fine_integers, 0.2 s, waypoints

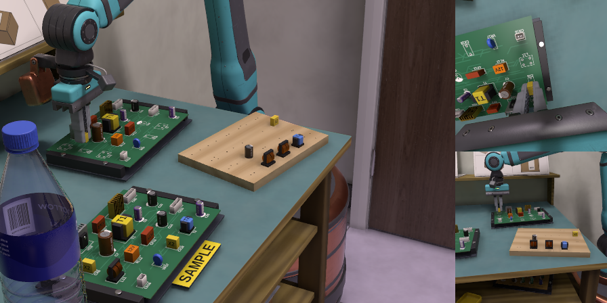R 713 72 907, 1 0 -100, 98 22 1, 10. Camera 1655 1109 1582, -72 -52 -46, -58 82 -2
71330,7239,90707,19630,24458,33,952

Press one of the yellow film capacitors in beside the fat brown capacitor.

71440,7157,90605,19736,24338,6,0
